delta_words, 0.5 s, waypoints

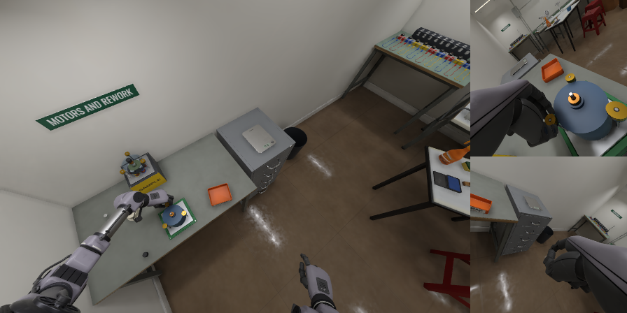R 260 772 -77, 0 100 0, 31 0 95, 0, tips 32 78 94, 26 110 121, 5 41 64, -11 37 59, -27 36 54. L -373 915 223, -1 100 -1, -87 -1 -48, 17, tips 15 -31 124, 22 -63 125, 5 -63 125, -12 -41 59, -27 -37 54. Base. Camera 1019, 0 87 50, 100 0 0

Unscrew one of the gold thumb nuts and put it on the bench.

R right 0 tipaway 0t500500500i500500500m500499500r500500500l500500500 L right 1 up 1 away 2 tipaway 1 ccw 50 close 15t502486496i499507498m500508496r500499498l500499498
